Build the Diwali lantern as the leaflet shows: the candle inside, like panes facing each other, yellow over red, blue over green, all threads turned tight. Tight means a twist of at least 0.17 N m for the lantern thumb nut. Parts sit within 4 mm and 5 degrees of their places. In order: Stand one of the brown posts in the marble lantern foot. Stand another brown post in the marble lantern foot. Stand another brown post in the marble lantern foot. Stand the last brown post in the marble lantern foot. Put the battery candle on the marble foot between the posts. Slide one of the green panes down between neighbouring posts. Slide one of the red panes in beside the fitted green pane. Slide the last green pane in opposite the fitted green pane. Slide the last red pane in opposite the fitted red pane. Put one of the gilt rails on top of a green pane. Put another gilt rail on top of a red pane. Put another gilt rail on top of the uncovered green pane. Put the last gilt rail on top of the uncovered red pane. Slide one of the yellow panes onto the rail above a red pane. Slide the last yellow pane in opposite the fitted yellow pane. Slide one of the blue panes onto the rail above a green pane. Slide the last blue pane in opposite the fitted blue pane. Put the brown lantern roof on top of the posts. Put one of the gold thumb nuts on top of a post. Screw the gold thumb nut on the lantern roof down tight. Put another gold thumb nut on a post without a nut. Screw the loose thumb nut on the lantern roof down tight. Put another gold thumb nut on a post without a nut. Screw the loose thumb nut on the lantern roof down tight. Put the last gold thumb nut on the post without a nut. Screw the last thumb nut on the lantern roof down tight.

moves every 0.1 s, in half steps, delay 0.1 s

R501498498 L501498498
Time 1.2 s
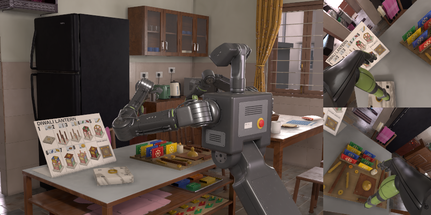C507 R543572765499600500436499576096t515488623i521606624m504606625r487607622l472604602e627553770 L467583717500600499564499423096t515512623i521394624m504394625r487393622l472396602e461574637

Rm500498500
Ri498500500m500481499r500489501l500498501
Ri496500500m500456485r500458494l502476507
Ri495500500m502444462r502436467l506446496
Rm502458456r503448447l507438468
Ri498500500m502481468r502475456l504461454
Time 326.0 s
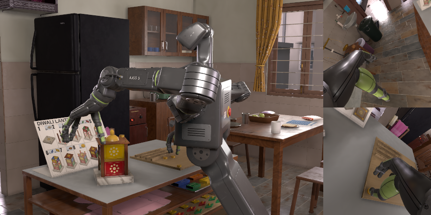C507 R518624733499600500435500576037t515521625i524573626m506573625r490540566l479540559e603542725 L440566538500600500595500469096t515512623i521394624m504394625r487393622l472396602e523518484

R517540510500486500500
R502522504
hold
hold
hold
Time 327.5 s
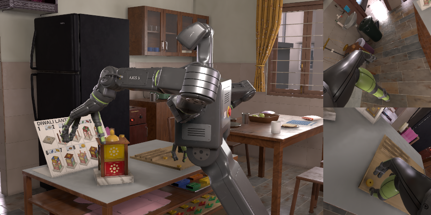C507 R524634735499600500425499566037t515521625i524573626m506573625r490540566l479540559e605541723 L440566538500600500595500469096t515512623i521394624m504394625r487393622l472396602e523518484

R497528500e476502520
R499526502e476498520
R499522502e478500516
R498514499e489502509
Re495502504
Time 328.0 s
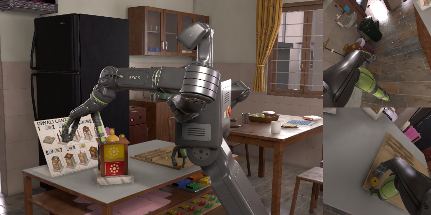C507 R524641735499600500425499566037t515521625i524573626m506573625r490540566l479540559e600542728 L440566538500600500595500469096t515512623i521394624m504394625r487393622l472396602e523518484

hold
R500500500500500500500
hold
Ri500499499
Rt500506500i500494500m500495500
Ri500494500
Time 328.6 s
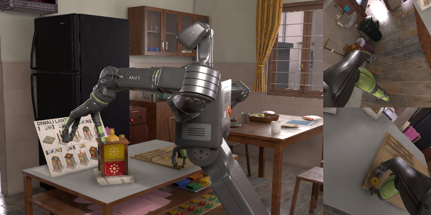C507 R524641735499600500425499566037t515521625i524573626m506573625r490540566l479540559e599542728 L440566538500600500595500469096t515512623i521394624m504394625r487393622l472396602e523518484

Rm500495500
Rt500499500i500494500m500495500
Ri500494500m500495500
Ri500494500m500495500
Ri500493500m500495500
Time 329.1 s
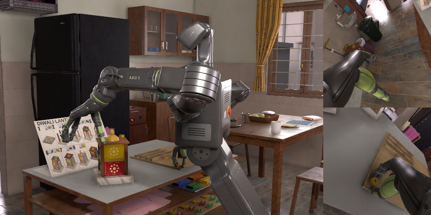C507 R524641735499600500425499566025t515525625i524564626m506565625r490540566l479540559e599542728 L440566538500600500595500469096t515512623i521394624m504394625r487393622l472396602e523518484

Ri500493500m500495500
Ri500493499m500495500
Ri500492499m500495500
Ri500497499m500495500
Rt501505499i499498499m500499499
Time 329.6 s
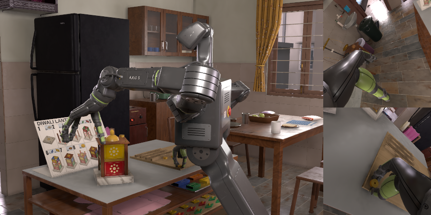C507 R524641735499600500425499566020t515522625i524556626m506558626r490540566l479540559e599542728 L440566538500600500595500469096t515512623i521394624m504394625r487393622l472396602e523518484

Rt501511498i499498499m500499499r500500499
Rt501515497i498495498m500497498r500500497l500500498
R497496500t501515497i498494498m500495498
R497480500m499494497r500500497l501500497e506486499
R495458496500496500500i499493497r500500497e509470494 Le500500500
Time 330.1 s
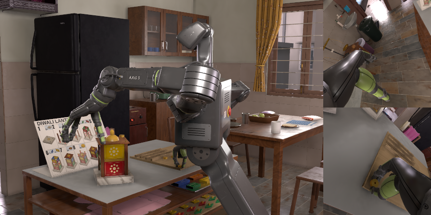C507 R524641735499600500425499566017t514525624i524556626m507558625r490540564l479540558e599542728 L440566538500600500595500469096t515512623i521394624m504394625r487393622l472396602e522518484

R472442477500480500500r500500497l501501498
R441432455500458500500r500500497l500500498
R419428441500444500500
R411428436500436500500i498494498r500500497l500500498
R409428432500432500500
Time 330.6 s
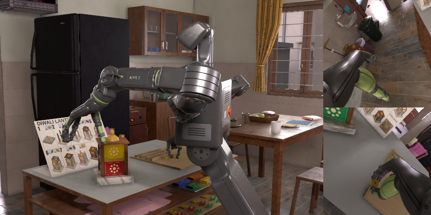C507 R513625727499600500410499543017t514525624i524555625m506557625r490540560l479540554e597534729 L440566538500600500595500469096t515512623i521394624m504394625r487393622l472396602e523518484

R413430432500432500500
R422434434499432502500r500501498l500501498
R429438434499432502500
R435440433499432502500
R438444435500432500500i499493498r500501499l500501499
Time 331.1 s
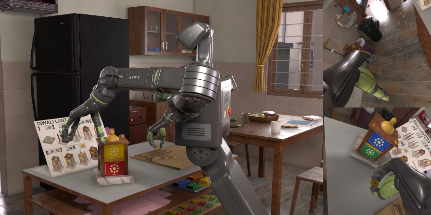C507 R491607708499600500402499481017t514525624i524556625m506557625r490541557l478541552e583535737 L440566538500600500595500469096t515512623i521394624m504394625r487393622l472396602e522518484

R443448439500432500500
R448452442499432502500
R454456447499430502500r499502499e402532513
R460460453500432500500
R463464459500432500500
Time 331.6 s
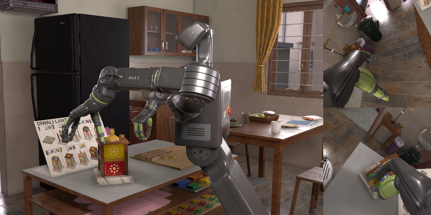C507 R476594692499600499433499426017t514525624i524556626m506557625r490542556l478542551e560546743 L440566538500600500595500469096t515512623i521394624m504394625r487393622l472396602e522518484

R465468463498432499500
R465470470500432500500
R463474476500432500500
R464480481500434500500
R465484487500434500500e403494464
